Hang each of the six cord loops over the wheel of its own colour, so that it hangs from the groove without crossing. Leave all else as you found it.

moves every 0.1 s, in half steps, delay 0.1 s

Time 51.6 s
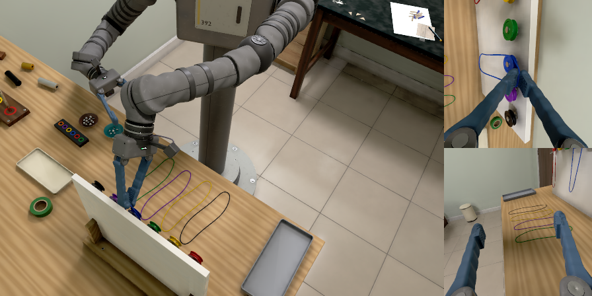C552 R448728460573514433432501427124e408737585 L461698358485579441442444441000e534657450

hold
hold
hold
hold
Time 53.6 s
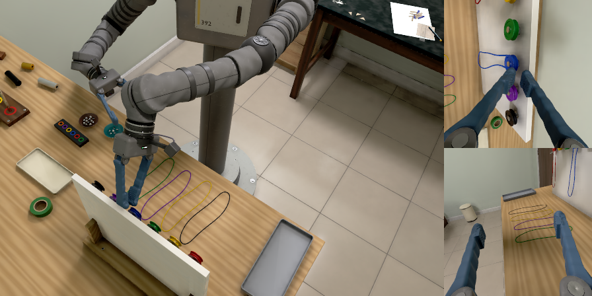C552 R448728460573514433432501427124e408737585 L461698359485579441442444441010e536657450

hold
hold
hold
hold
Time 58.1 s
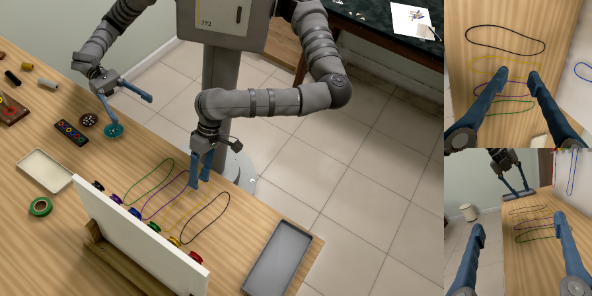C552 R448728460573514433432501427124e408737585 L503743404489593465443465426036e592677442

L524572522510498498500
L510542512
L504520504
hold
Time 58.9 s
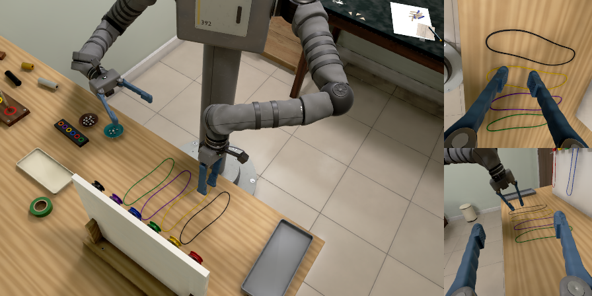C552 R448728460573514433432501427124e408737585 L509758408491595471444471423036e596685444

L474548516
L482546510
L492538506
L498528504
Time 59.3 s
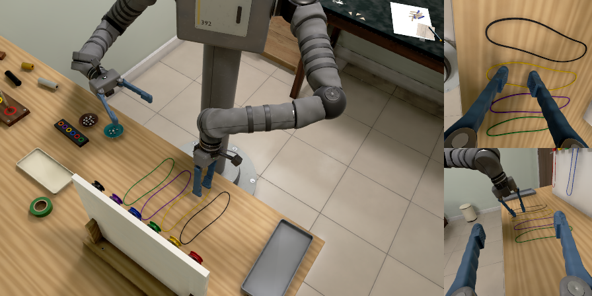C552 R448728460573514433432501427124e408737585 L505765411491595471444471423036e592689444

L506516510
L514508522
L524502534
L530502544
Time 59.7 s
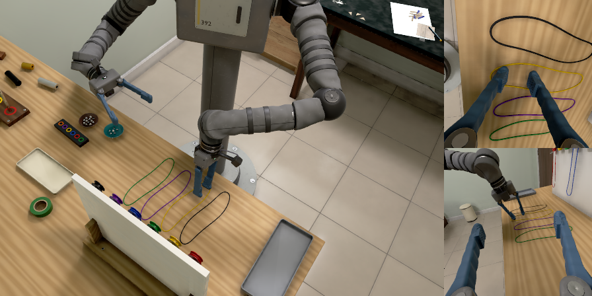C552 R448728460573514433432501427124e408737585 L506768413490595471444471423035e593691445

L534502550
L534502550
L534502548
L530502544e534508512
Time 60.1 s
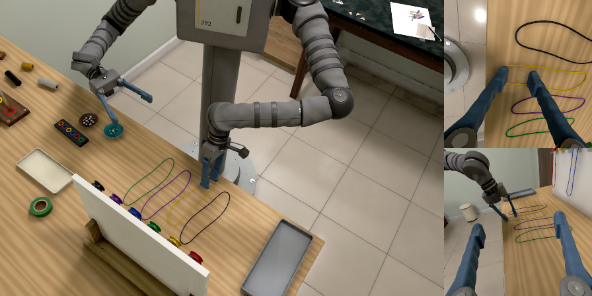C552 R448728460573514433432501427124e408737585 L512768421490595471444471423035e599691446

L526502536
L518500526
L510492514
L504484508
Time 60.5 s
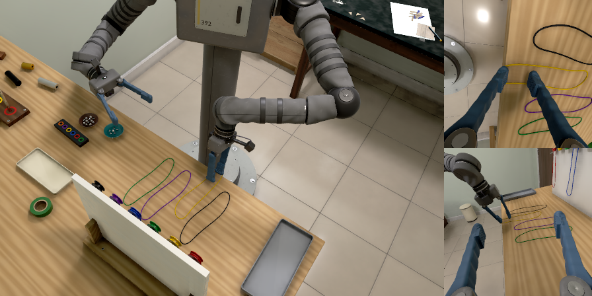C552 R448728460573514433432501427124e408737585 L516768428491595471444471423036e604692448

L506484512
L512496522
L512520524
L510538516
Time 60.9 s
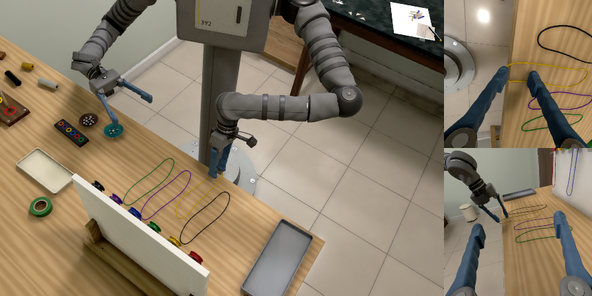C552 R448728460573514433432501427124e408737585 L517766430490595471444471423036e606690448

L504534508
hold
L500504500
L500500500500500500464
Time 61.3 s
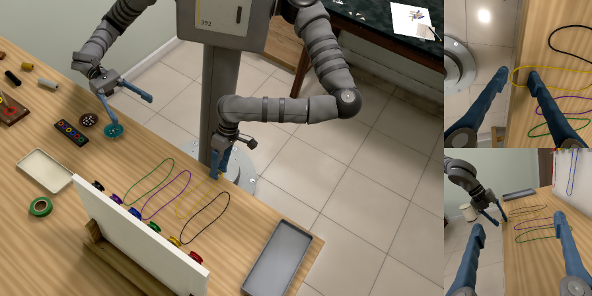C552 R448728460573514433432501427124e408737585 L518771432490595471444471423036e606693449

hold
hold
hold
hold
hold
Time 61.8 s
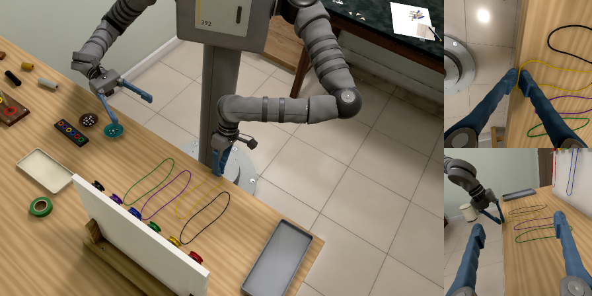C552 R448728460573514433432501427124e408737585 L518771432490595471444470423001e607693449

L500502500
hold
hold
hold
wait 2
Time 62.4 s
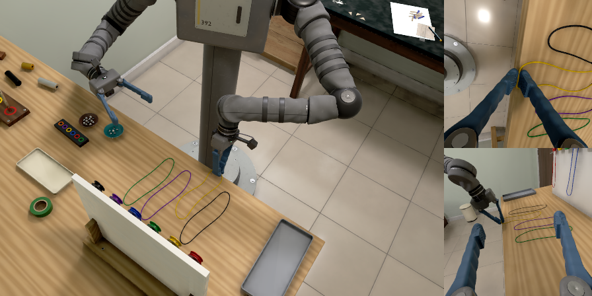C552 R448728460573514433432501427124e408737585 L518771432490595471444471423001e607693449

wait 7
L498490496
L494476492
L490448484
L486426480
L482404474
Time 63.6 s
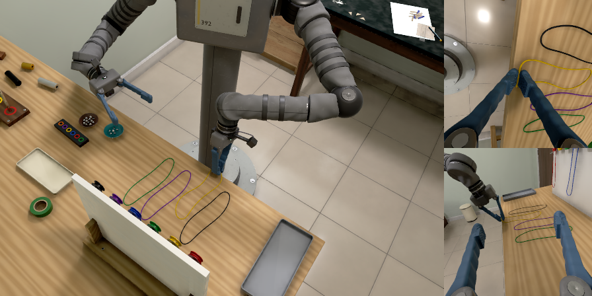C552 R448728460573514433432501427124e408737585 L517765430490595471444471423001e606691448

L478392470
L474384464498500500500
L472384458494502498500
L470390456490502498500
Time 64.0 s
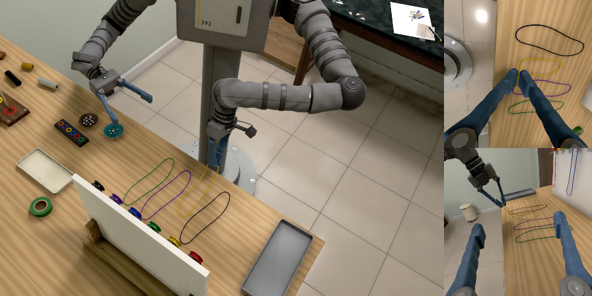C552 R448728460573514433432501427124e408737585 L513746424490595470444470423001e603680445

L470398454488502498500e468440488
L470412454488502498500
L470422454488502496500
L468436454488502496500
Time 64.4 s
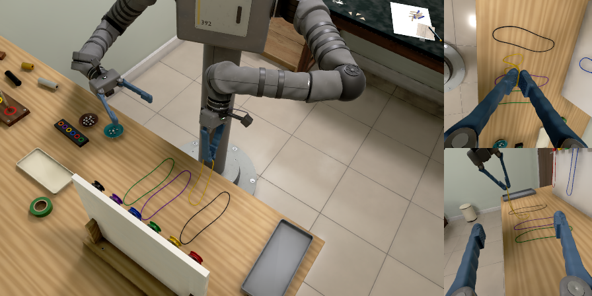C552 R448728460573514433432501427124e408737585 L508729416491593464442466426001e598668442

L470446454488502498500
L470458454488502498500
L470464452488502498500
L472468448486502498500
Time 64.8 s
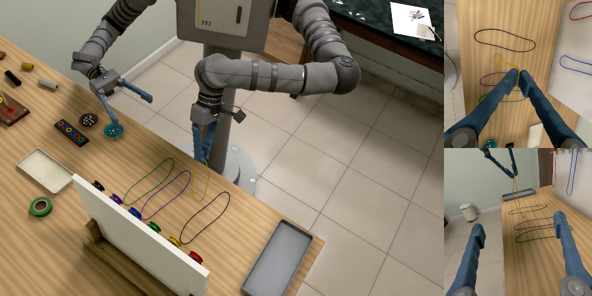C552 R448728460573514433432501427124e408737585 L502719408492590458441462429001e592661441

L476468440486502498500
L480464430486502498500
L482458422488504498500
L488454414488502498500e478488500
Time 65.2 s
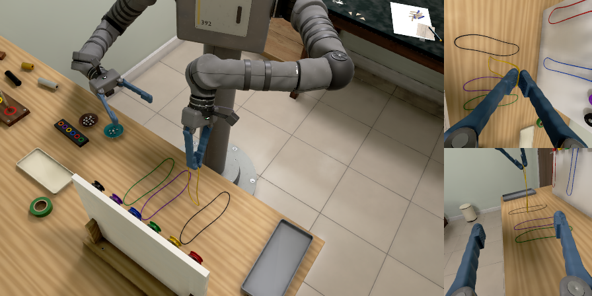C552 R448728460573514433432501427124e408737585 L498713397493587451439457433001e586657441

L492448404488502498500
L496452396486502498500
L498458386486502498500
L500466382486504500500
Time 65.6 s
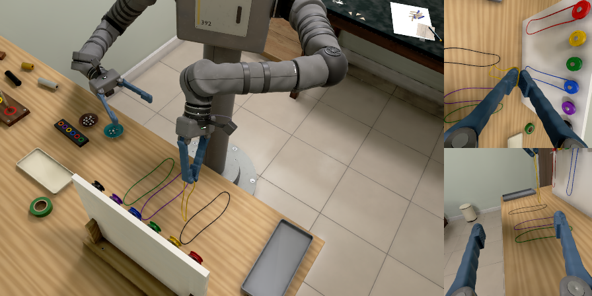C552 R448728460573514433432501427124e408737585 L497704380494583445437454437001e581655441

L502468382486504500500
L502470392486502498500
L502472402486502498500
L500478418486502498500
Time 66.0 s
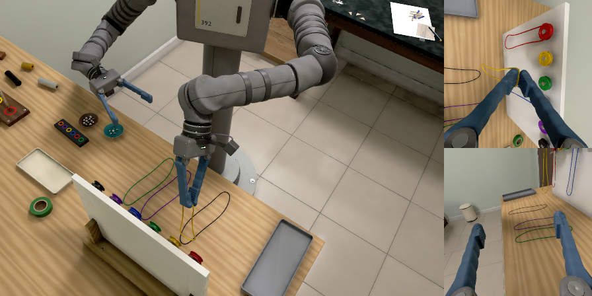C552 R448728460573514433432501427124e408737585 L497699359494579439436450441001e574654441

L500482432486502498500
L500486448486502498500
L500490462486502498500
L500494478
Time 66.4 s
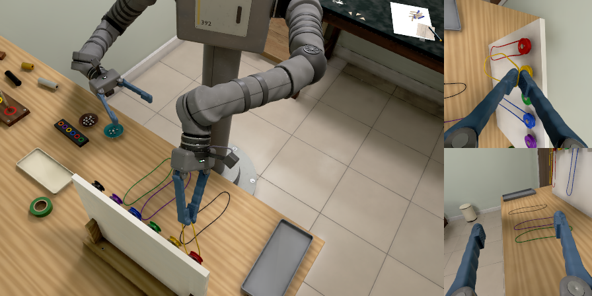C552 R448728460573514433432501427124e408737585 L497695347494575434434447446001e567655441

L500498490494502500500
hold
hold
hold
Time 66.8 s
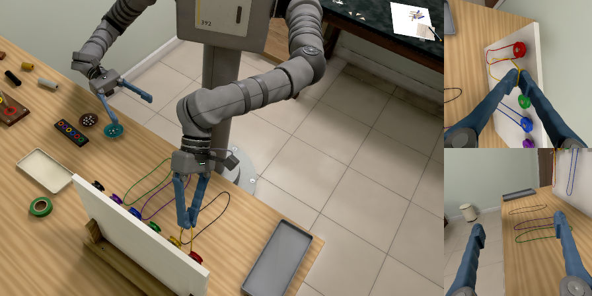C552 R448728460573514433432501427124e408737585 L497695345494572431434446449001e567655441

hold
hold
hold
hold
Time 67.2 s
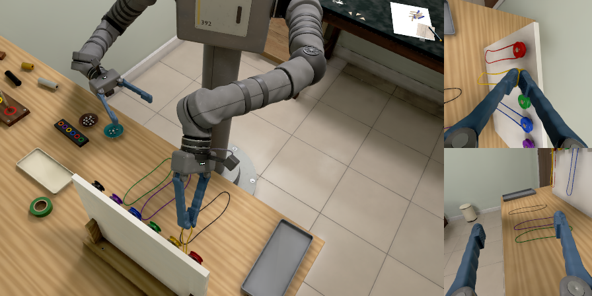C552 R448728460573514433432501427124e408737585 L497695345494572431434445449001e567655441

hold
hold
hold
hold
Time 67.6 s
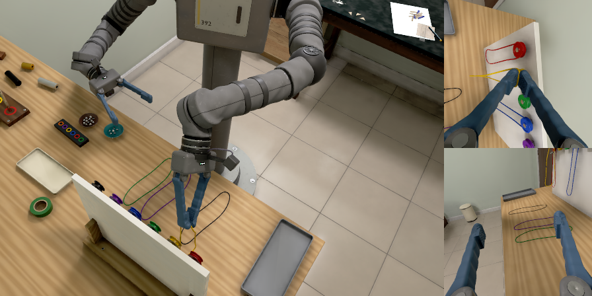C552 R448728460573514433432501427124e408737585 L497695346494572431434445449001e567655441

hold
hold
hold
hold
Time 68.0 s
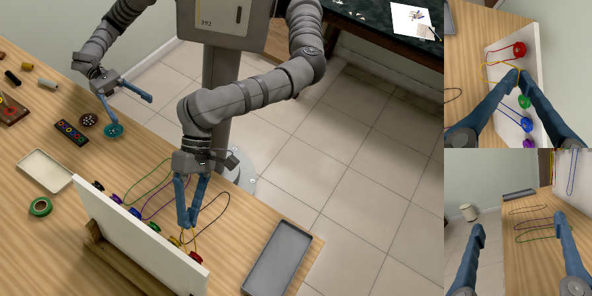C552 R448728460573514433432501427124e408737585 L497695345494572431434445449001e567655441

hold
hold
hold
hold
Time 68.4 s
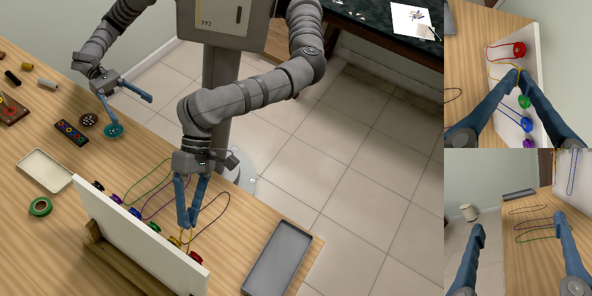C552 R448728460573514433432501427124e408737585 L497695345494572431434445449001e567655441

hold
hold
hold
hold
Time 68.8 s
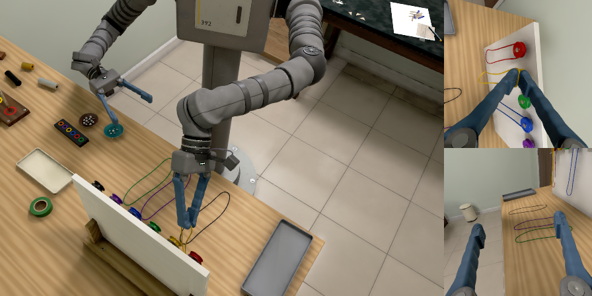C552 R448728460573514433432501427124e408737585 L497695346494572431434445449001e567655441

hold
hold
hold
hold
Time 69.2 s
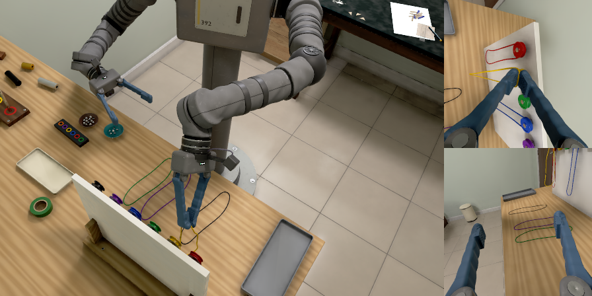C552 R448728460573514433432501427124e408737585 L497695346494572431434445449001e567655441

hold
hold
hold
hold
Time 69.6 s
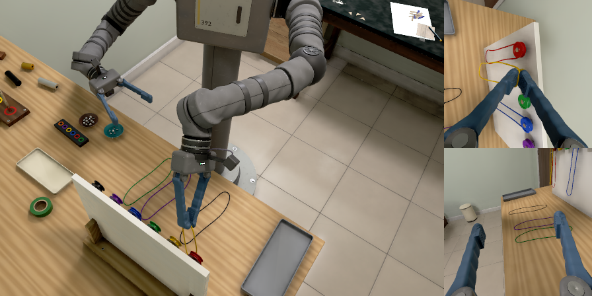C552 R448728460573514433432501427124e408737585 L497695346494572431434445449001e567655441

hold
hold
hold
hold
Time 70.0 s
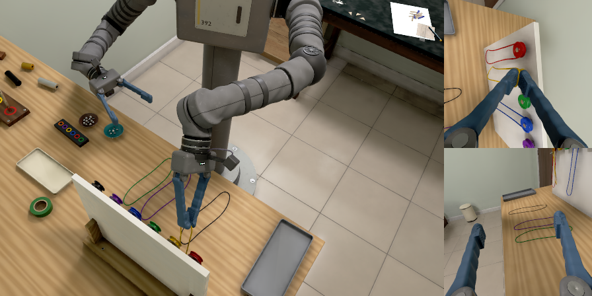C552 R448728460573514433432501427124e408737585 L497695346494572431434445449001e567655441

hold
hold
hold
hold
